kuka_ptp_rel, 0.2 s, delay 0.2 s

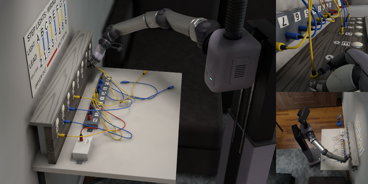R joints 74 75 71 46 -8 -52 -149, 499 -535 106, 57 -23 -79, 37 93 0, 1, tips 13 29 104, 14 48 106, 5 37 53, -8 36 47. Torso joints 833. Base. Camera 782 1289 1213, -23 -79 -57, -96 27 2

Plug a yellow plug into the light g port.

PTP_REL {A1 0.13, A2 0.20, A3 0.00, A4 0.34, A5 -0.12, A6 0.14, A7 0.05}
GRIP(0.0)
